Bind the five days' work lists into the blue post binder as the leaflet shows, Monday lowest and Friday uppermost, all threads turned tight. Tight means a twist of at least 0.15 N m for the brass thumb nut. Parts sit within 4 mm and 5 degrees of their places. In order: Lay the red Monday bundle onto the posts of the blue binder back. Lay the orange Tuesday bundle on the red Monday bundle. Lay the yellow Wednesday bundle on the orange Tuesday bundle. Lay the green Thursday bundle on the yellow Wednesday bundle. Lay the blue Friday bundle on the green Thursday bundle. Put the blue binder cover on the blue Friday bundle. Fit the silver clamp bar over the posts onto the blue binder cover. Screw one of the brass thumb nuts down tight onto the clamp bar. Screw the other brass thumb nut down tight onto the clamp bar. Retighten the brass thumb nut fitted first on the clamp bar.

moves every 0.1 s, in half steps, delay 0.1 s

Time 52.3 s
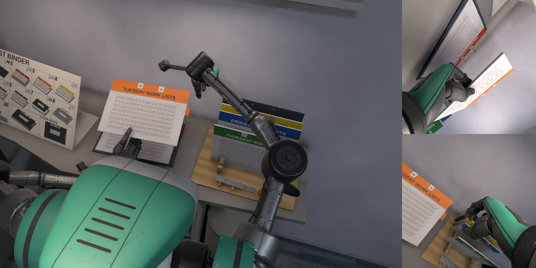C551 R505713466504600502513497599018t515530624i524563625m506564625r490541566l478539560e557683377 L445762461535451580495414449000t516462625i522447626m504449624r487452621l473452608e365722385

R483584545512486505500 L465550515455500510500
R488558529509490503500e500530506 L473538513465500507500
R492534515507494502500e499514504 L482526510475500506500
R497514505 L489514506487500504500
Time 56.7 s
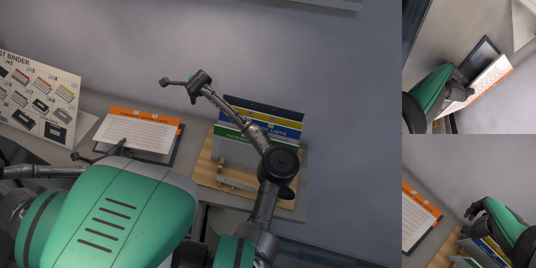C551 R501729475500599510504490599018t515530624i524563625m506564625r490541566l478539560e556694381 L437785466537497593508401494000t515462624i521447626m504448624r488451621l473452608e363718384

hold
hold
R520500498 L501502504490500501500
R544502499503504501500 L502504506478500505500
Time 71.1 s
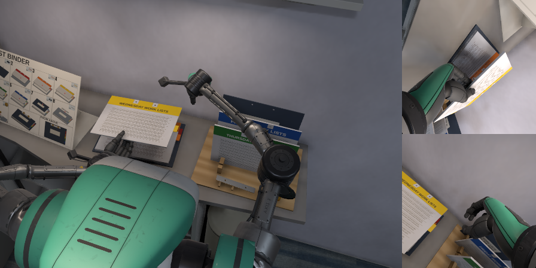C551 R501729475500599511503489599018t515530625i523563625m507563625r490540566l479539560e556693380 L437773466538484591503402482000t516463624i522448626m504450624r488453621l473451609e360715382

hold
L500498500
hold
L501504497500500500500
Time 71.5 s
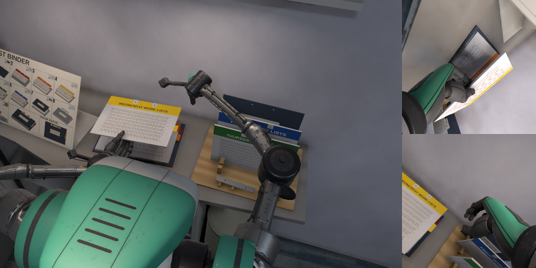C551 R501729475500599511503489599018t515530625i523563625m507563625r490540566l479539560e556693380 L437773466538485591503402482000t516463624i522448626m504450624r488453621l473451609e360715382

L502508499499500503500
L502516499497498503500
L503520501496498506500i497526486m501505498
L502524499494498506500
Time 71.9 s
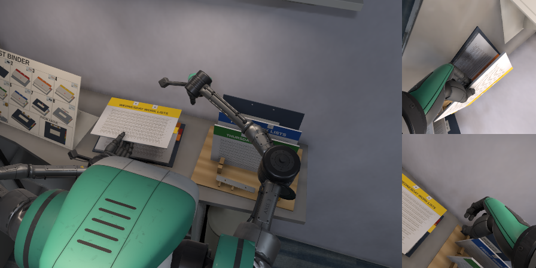C551 R501729475500599511503489599018t515530625i523563625m507563625r490540566l479539560e556693380 L438776466537487592505401484000t516463624i522448626m504450624r488453621l473451609e361716383

L502522499496498506500
L500518500497498503500
L500514500497498503500
L502506499498500501500
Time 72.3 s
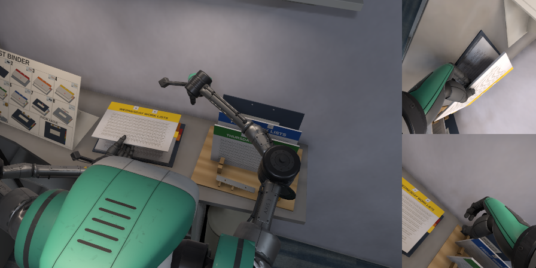C551 R501729475500599511503489599018t515530625i523563625m507563625r490540566l479539560e556693380 L438780466537492593509401488000t516463624i521448626m504450624r488453621l473451609e363717385

L502500499
hold
hold
hold
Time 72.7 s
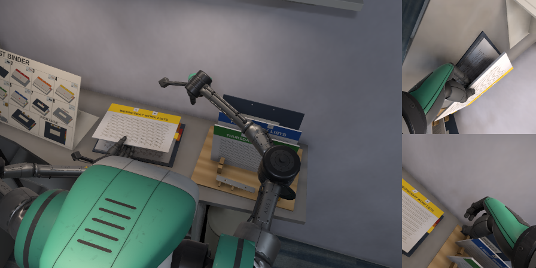C551 R501729475500599511503489599018t515530625i523563625m507563625r490540566l479539560e556693380 L438782466537493593509401489000t516463624i521448626m504450624r488453621l473451609e363717385

hold
L500496500
hold
hold
hold
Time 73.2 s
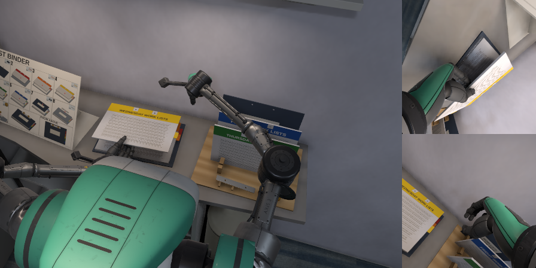C551 R501729475500599511503489599018t515530625i523563625m507563625r490540566l479539560e556693380 L438781466537493593509401489000t516463624i521448626m504450624r488453621l473451609e363717385

L501502497
L501508497503500497500
L501510497501500497500
L500508500m500504498
L502506499498500501500
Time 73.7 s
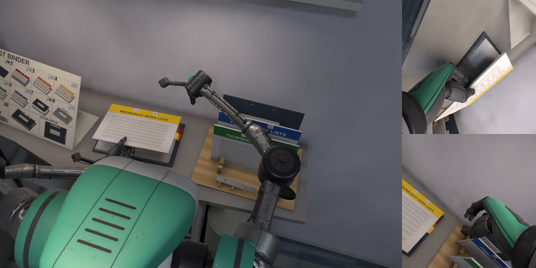C551 R501729475500599511503489599018t515530625i523563625m507563625r490540566l479539560e556693380 L438783466537493593508401489000t516463624i521448626m504450624r488453621l473451609e363718385

L504502501496500501500
L503498501
L499496503496500499500
L494498502
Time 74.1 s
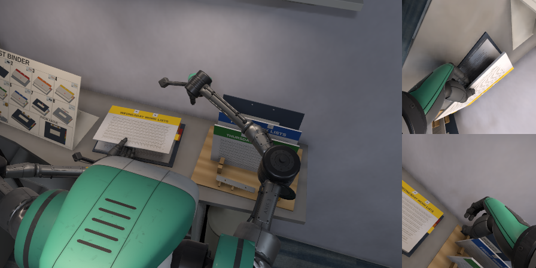C551 R501729475500599511503489599018t515530625i523563625m507563625r490540566l479539560e556693380 L438784466537495593509401491000t516463624i521448626m504450624r488453621l473451609e364717386

L494498500498500501500
L497498497498500501500
L503496497498500501500
hold
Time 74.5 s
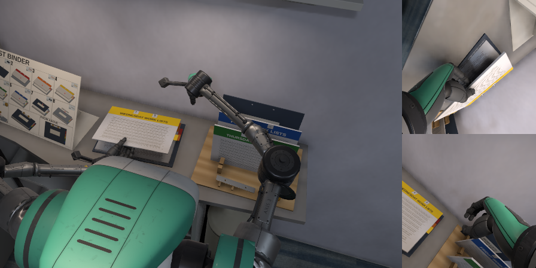C551 R501729475500599511503489599018t515530625i523563625m507563625r490540566l479539560e556693380 L438784466537498593510401494000t516463624i521448626m504450624r488453621l473451609e363717385

L504498499500500500500
hold
L500498500
hold
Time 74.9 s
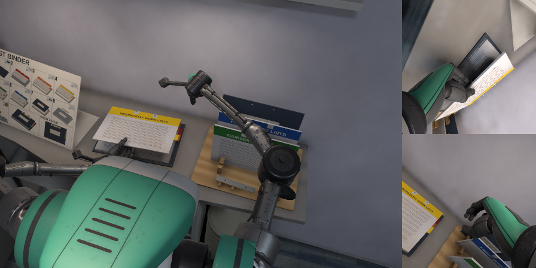C551 R501729475500599511503489599018t515530625i523563625m507563625r490540566l479539560e556693380 L438784466537499593510401495000t516463624i521448626m504449624r488453621l473451609e363717386

hold
R516500491 L501500502490500501500e502486508
R538502480502504499500 L501504504480500502500
R572504464506510498500 L501504504474500504500
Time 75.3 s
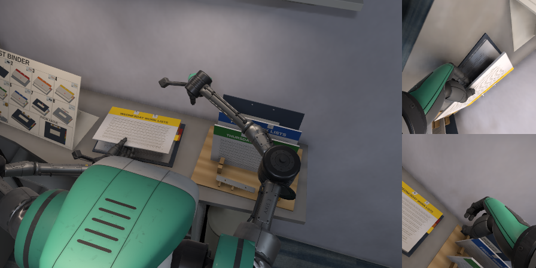C551 R503729474500599511503489599018t515530625i523563625m507563625r490540566l479539560e559693379 L438784466537503593511401499000t516463624i521448626m504449624r488453621l473451609e364715387

R598506452508514498500e585500450 L502506499475500506500
R614508444508514499500e594500434 L503504497477500505500
R620510441508514499500 L503506497478500505500
R621510440508516498500 L501506497482500504500m501504499r501507496
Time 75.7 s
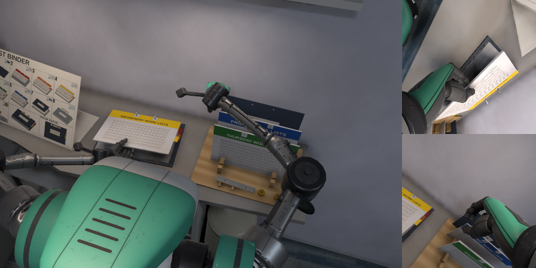C551 R519730467502599516511484598018t515530625i523563625m507563625r490540566l479539560e573693370 L438786466537518591514402514000t516463624i521448626m504449624r488452622l473451609e365712388

R621512438508516498500 L499506498486500502500
R618510441508516498500e569512408 L499502498492500501500
R611510446508516498500e556508413 L500500500l501502499
R585506458506512498500
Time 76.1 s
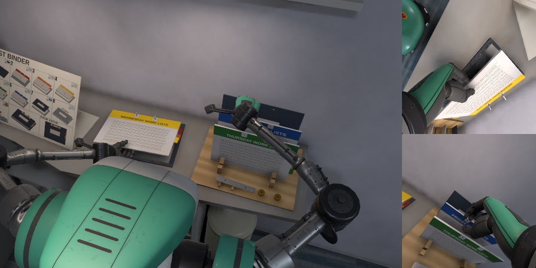C551 R546733454506597523522477595018t515530625i523563625m507563625r490540566l479539560e591697349 L438788466536528589516404524000t515462624i521448626m505449625r488451622l472450609e366711390

R556504472504508499500
R527502487
hold
hold
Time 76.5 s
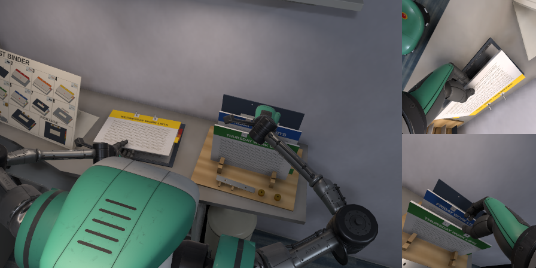C551 R556733449507597525527474593018t515530625i523563625m507563625r490540566l479539560e594698343 L438788466536528589516404524000t515462624i521448626m505449625r488451622l472451609e366711390

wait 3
L500500500t503465481i498525487m500505497r502509495l502502499
hold
hold
Rt500503499i500499500m500499500 L500500500490498501500t501481493i499513495m500503499r500505498l501501500
Rt500508498i500497499m500497499r500500499l500500499 L500500500482498504500t500501500i501500500m500501500r499500500l499500500
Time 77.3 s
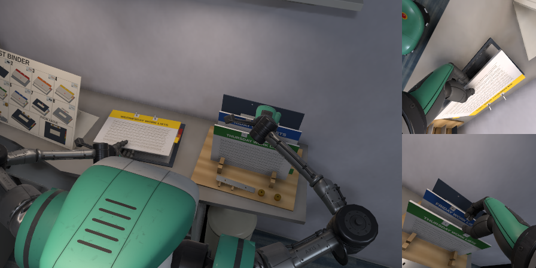C551 R556733449508597525527474593018t515531625i523563625m507563625r490540566l479539560e594698343 L438788466536528589516404524000t515462624i520448626m505449625r488450622l473450609e366711390

Rt500503500i500499500m500499500r500501500l500499500 L500498500474498504500t500501500i500499500m500499500r500499500l500499500
R500502500t500506498i500497499m500497499r500501499l500500499 L501496502468496506500t500501500i500498500m500498500r500499500l499498500
R500510500t500497501i500500501m500500501r500500501l501500500 L500496500465496507500t500501500i500498500m500497500r500498500l499498500
R499522498 L502496499463498508500t500501500i500497500m500497500r500498499l499498500
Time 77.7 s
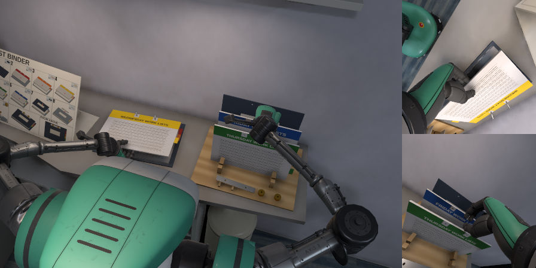C551 R556734449508597525527474593008t515537623i523560625m507560625r490541565l479539559e594698343 L438788466532548582520412544005t515466625i521446626m505446625r488448623l471446610e369707394

R501536497 L501500496465500509500t500504500i500493500m500494500r500491499l501492499
R501546497 L502500493468500510500l502491499
R501544497t500499500 L500500487472500511500t500501499m499496500r500495500
R501536497 L498498482480500509500t500498500i500499499r500497500
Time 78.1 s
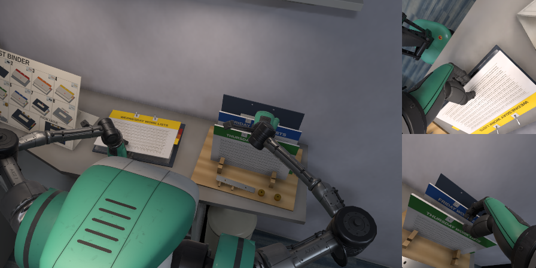C551 R556742449507597525527474593013t515533624i523561626m507561626r490540566l479539559e595701342 L438789464528567569525426562015t515469624i521439626m505440625r487439622l473437609e374706398

R501528497 L494500475487500504500l499500500
R499524498 L493496471r500499499l500501500
R500516500 L491484467506500498500i500501500r500501500l500501500
R500508500 L492470467515500495500
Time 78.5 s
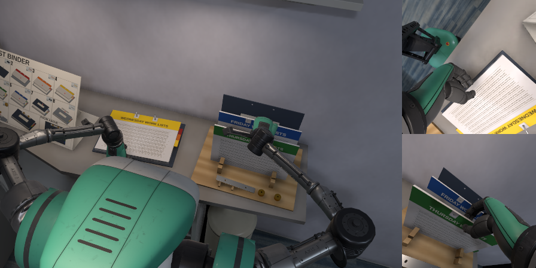C551 R556747449507597525527474593014t515532624i523561626m507561626r490540566l479539559e595703342 L437788458527570566526429565013t515467625i521439625m504440625r487438621l473437609e372705396

L491460465524500490500
L491452467530498488500
L495456472528498489500
L497466478520500491500
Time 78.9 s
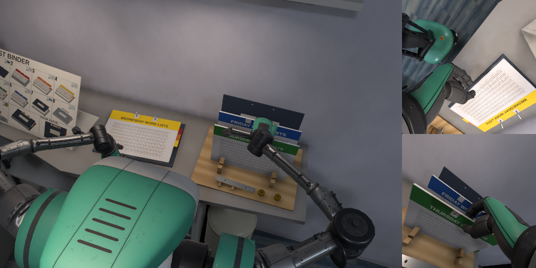C551 R556747449507597525527474593014t515532624i523561626m507561626r490540566l479539559e595703342 L435779452531555577520417551012t515467625i521440625m504440625r487439622l473437609e362705386

L498482488511500494500
hold
hold
hold
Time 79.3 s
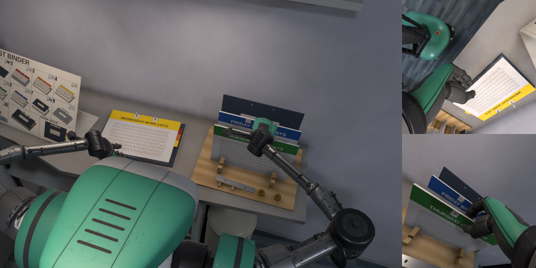C551 R556748449507597525527474593014t515532624i523561626m507561626r490540566l479539559e595703342 L435777451532551580518414547012t515467625i521440625m504440625r487439622l473437609e360705383

hold
Rt500505500i500494500m500494500 L508498498506500498500t500505500i500495500m500495500r500495500l500494500
L519494494514500498500t500511500i500489500m500489500r500490500l500490500
Rt500505500i500493499m500494499 L539490485527502493500t500514500i500486500m500486500r500490500l500486500e506502506
Rt500505500i500493499m500494499 L560486479539502492500r500490500
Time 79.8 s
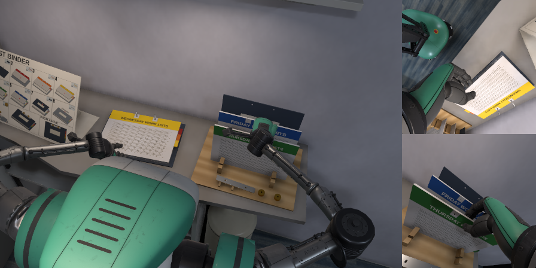C551 R556747449507597525527474593006t515536624i524557626m507557626r490540566l479539559e595703342 L437776451533547582517412544022t515472625i521435625m504435625r487434622l473432609e360705383

Rt500501499i500498499m500499499 L581480472555502487500
Rt502515494i498493497m499493496r500500498l500500499 L595476467564500484500
Rt504529486i497487494m498488493r500500497l500500497 L604474464567500480500
R501496502t505537479i496482491m498483490r500500497 L607472466569502480500
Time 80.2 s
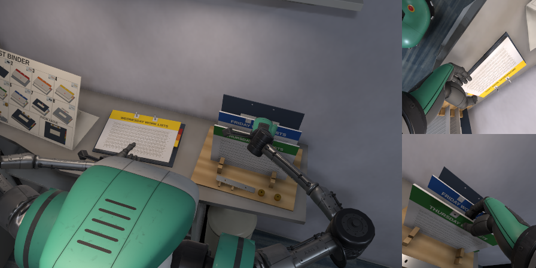C551 R556748448507597525527474593001t515538624i523554625m506554625r490540565l479539559e595703342 L454771446536509593509401506042t515482625i521425625m504425625r487424622l473422609e369712392

R501486502496500501500t505535481r500500497l501500497 L607472468569502480500e607570571
R501472502493500504500m499483490r500500497 L606474470571502479500e623576561
R500450500489500506500i498481491r500500497l501501498 L606474470572500481500e634576550
R500432500489502504500r500500497l500500498 L606474470570500482500e636574532
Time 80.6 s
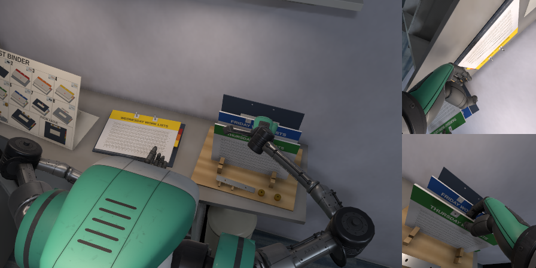C551 R556745449506598521527478594000t515540623i521554625m507554625r490540561l479539555e594701343 L475763440535461585496409459042t515482625i521425625m504425625r487424622l473422609e391726405

R498412501490502503500 L606472470570500482500e635568515
R494402502494500502500i499482491r500501497l500500498e490460514 L605472473570502482500e622574492
R485394500496500501500e488456514 L603472475570500482500e611578473
R475394500e483458520 L602472478566500483500e606570464
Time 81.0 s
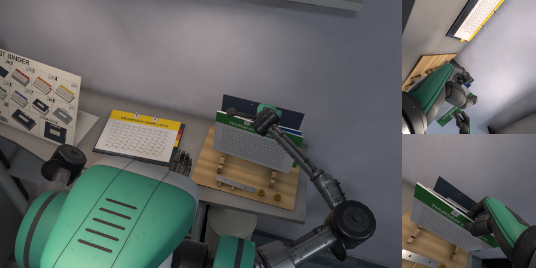C551 R556730449504599516528484594000t516539623i521553625m507553624r490540559l479539553e593696345 L494757434529426560487435426042t515482625i521425625m504425625r487424622l473422609e411737406

R457400497t503535481i496483492r500501499l500501499e477460526 L592472479560500485500e598556460
R440410496e472458532 L579476483551500488500e583544459
R420418488496500499500 L554484491535498493500e560530466
R407426479491502499500i501481491m498485492r499501499l500501499 L534490495522498497500e539516477
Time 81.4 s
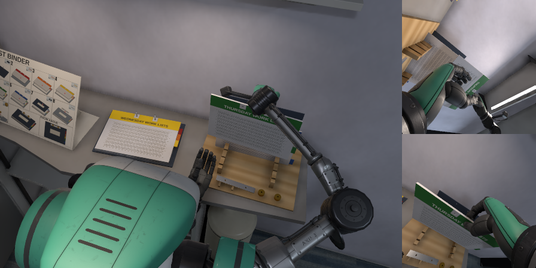C551 R547709448504599515529485595000t515539624i517553625m507552624r490541557l478541552e587685352 L514750428518404520481476405042t515482625i521425625m504425625r487424622l473422609e434750397

R402430469482502497500 L515496500511500501500
R406434461475504495500
R416440455473504496500 L498500501
R430450457475504495500t502535481i497483492m499485491r500501500
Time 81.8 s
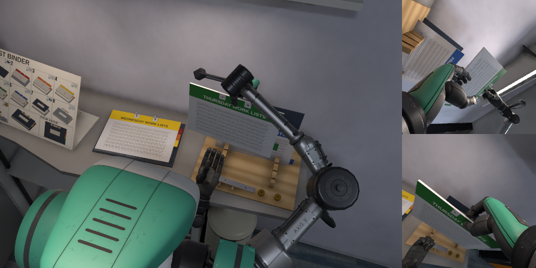C551 R528696441507600502530496595000t516539624i523553625m506552625r490542556l478541551e575675361 L516749427517402513481483403042t515482625i521425625m504425625r487424622l473422609e436751395

R450462468480504496500
R468476479487502498500
R486488490494502500500
hold
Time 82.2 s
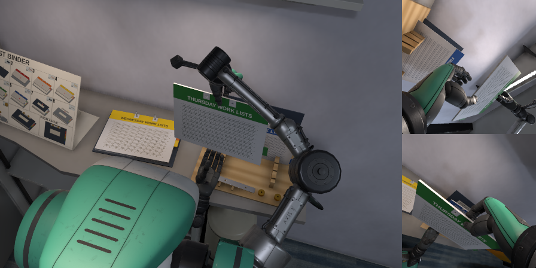C551 R519689435509599490532507594000t516539624i521553625m505552625r490543556l478541551e568670364 L516749427517402514481483403042t515482625i521425625m504425625r487424622l473422609e436751396

hold
hold
hold
hold
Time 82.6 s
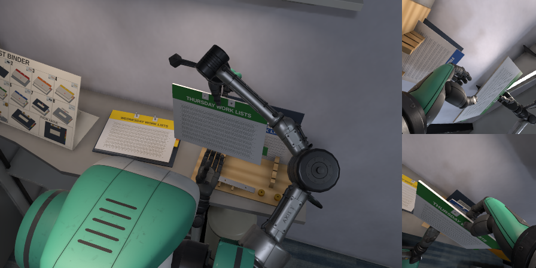C551 R519689435509599490533507594000t516539624i521553625m505552625r490543556l478541551e568670364 L516749427517402514481483403042t515482625i521425625m504425625r487424622l473422609e436751396

L492478502500508500500t500495500i500503500m500503500r500503500l500502500e476496510
Rt501535481i498482491 L487456506498514501500t500493500i500505500m500505500r500506500l500504500e452490520
L484438509498516501500t500493500i500505500m500505500l500504500e445480526
L486438509500512500500t500494500i500505500m500505500r500506500l500504500
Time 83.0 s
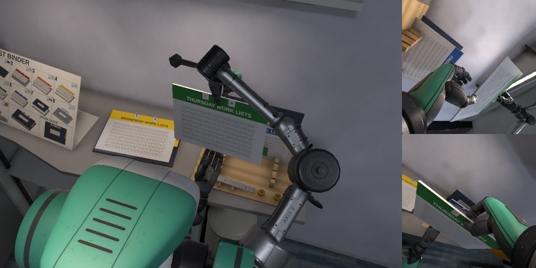C551 R519689435508599490533507594000t515539624i522553625m505552625r490543556l478541551e568670364 L515746428518403514476482404036t515478625i521427625m504427625r487427622l473424609e431750397

L492446509t500495500i500505500m500505500r500506500l500504500
L497464505500502500500t500495500i500505500m500505500r500506500l500505500
L501480502t500495500i500505500m500505500r500506500l500505500
Lt500495500i500505500m500505500r500506500l500505500
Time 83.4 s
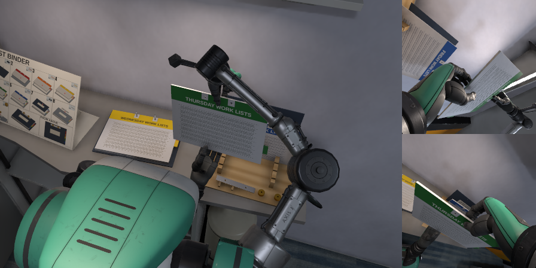C551 R519689435509599490533507594000t515539624i522553625m505552625r490543556l478541551e568670364 L514735430519403513471482406021t515470625i521434626m504434625r487435622l473430609e425745401

Lt500495500i500506500m500505500r500506500l500505500
Lt500495500i500506500m500505500r500506500l500505500
Lt500495500i500506500m500505500r500506500l500505500
Lt500495500i500506500m500505500r500506500l500505500
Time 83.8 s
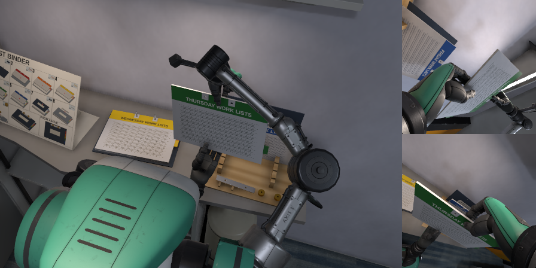C551 R519689435509599490533507594000t515539624i522553625m505552625r490543556l478541551e568670364 L514734430519403513471482406010t515465625i521441626m504440625r487442622l473436609e425745401

Rt500535481i497483492 Lt500495500i500506500m500505500r500505499l500505500
Lt500499500i500502500m500505500l500505500
Ri496485493 Lt500496499i500503499m500501500r500501499l500506500
Ri493490495 Lt502480493i500509496m500502498r501504499l500507500
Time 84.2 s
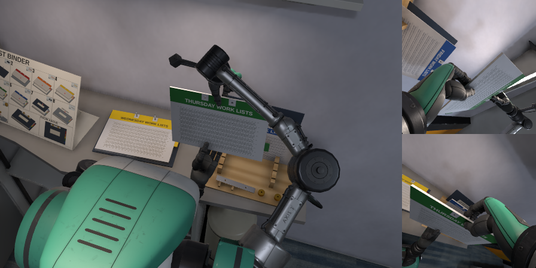C551 R519689435509599490533507594000t513539624i528550624m505553625r490543556l478541551e568670364 L514735430519403513471482406003t514464626i521446626m504446626r487446622l473443609e425745401

Lt505466484i499516493m501505496r501505498
Rt504535481i493488494 Lt506458477i498520490m501509495r501507497l501503499
Ri494485492 Li497522489l501503499
Ri495483491 Lt505461478l500502499
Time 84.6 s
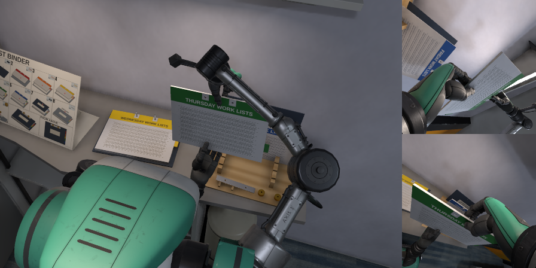C551 R519689435509599490533507594000t513540623i525553625m505553625r490543556l478541551e568670364 L514734430519403513471482406000t515460625i522446626m505446625r487447622l473448610e425745401

Li497523488l500501500
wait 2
Rt501518493i498491497m500492496
Rt501500500i500499500m500499500
Rt500499500i500501500m500501500
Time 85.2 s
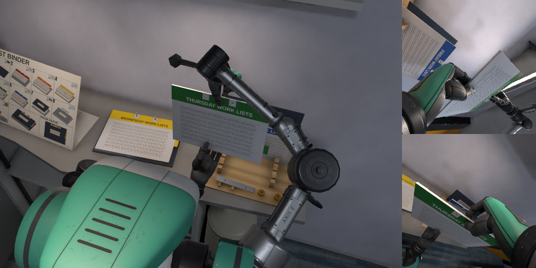C551 R519689435509599490533507594001t513538624i523554625m505554625r490543556l478541551e568670364 L514735430519403513471482406000t516460625i521446626m505447624r487448621l473449609e425745401

Rt500499500i500501500m500502500
Rt500499499i500502499m500502499
Rt500498499i500502499m500503499
Rt501494500i500508500m500507500r500499502l500499503
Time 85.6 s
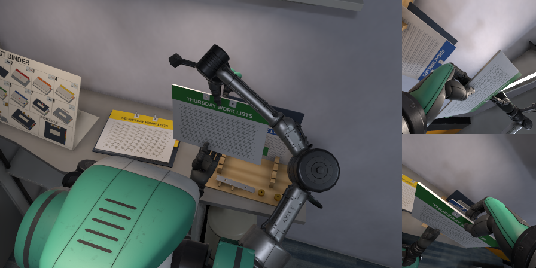C551 R519689435509599490533507594005t513536623i523556625m505556625r490543556l478542551e568670364 L514735430519403513471482406000t516460625i521446626m505447624r487449621l473449609e425745401

Rm501507501r500498506 Lm500507497l500502499
Rt501496501r500499505l501498506
Ri501501500m501502500
Rr500500502l500500503
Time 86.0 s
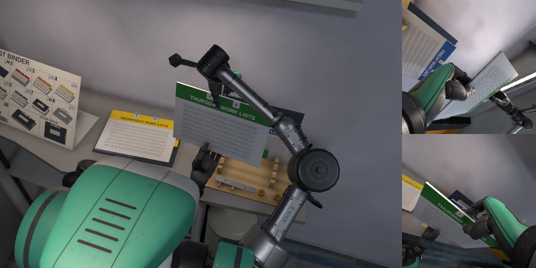C551 R519689435509599490533507594018t514530624i523564625m506563625r490541562l478539556e568670364 L514735430519403513471482406000t516460625i521446626m504447624r487449621l473451608e425745401

Rt501500500r500500502l500500502
R500498500r500500502 L500500500
R498492501r500500502 L497506499
R499486503r500500502l501500501 L488514502496500501500
R499480503l501500501 L471520509492500502500t504462478i498524487r501503499l501500500
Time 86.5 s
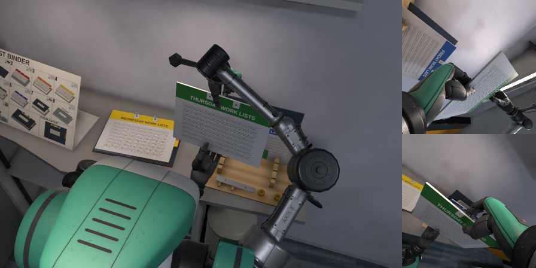C551 R519688435509599490533507594018t515530624i524563625m506563625r490541564l478539558e567670365 L513736430519403513471482406000t516460625i521446626m504447624r487449621l473451608e424746401

R499478503r500499501 L445524520485498505500
R496482501r500499501 L420526532479498507500
R498488501 L400526541473498509500e398480503
Re497492497 L389524546470498510500e388468498
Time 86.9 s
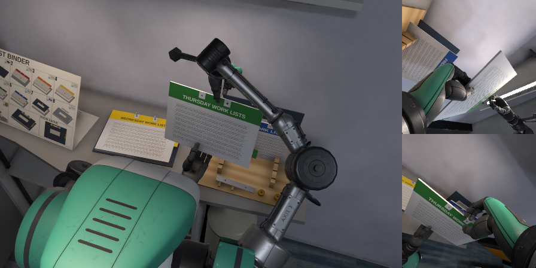C551 R519685436508599490533507594018t515531624i524563625m506563625r490540566l479539559e566669365 L504740434523405523473471408000t516460624i521446626m504447624r488449621l474450609e415746401

R497502505500498500500 L383524548467496508500e386462491
R494510514 L382522551467496509500e386456480
R487528531503494501500 L384524550468496510500e390452472
R477544552507490502500 L384522552470498510500e396446464
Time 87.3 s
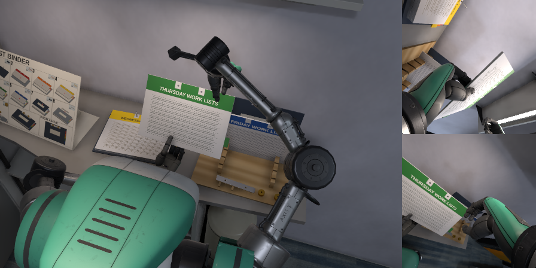C551 R518685437509599489532507594018t515530624i524563625m506563625r490540566l479539559e565668365 L481746444528415544477450417000t516460624i520446626m504447624r488449621l474451608e392738399

R470562569509488503500 L384524550468496510500e404444457
R463572581511486503500 L388524549468496510500e413442452
R461580588512484505500 L398528543464496512500
R461584588512482505500 L414536538460496513500
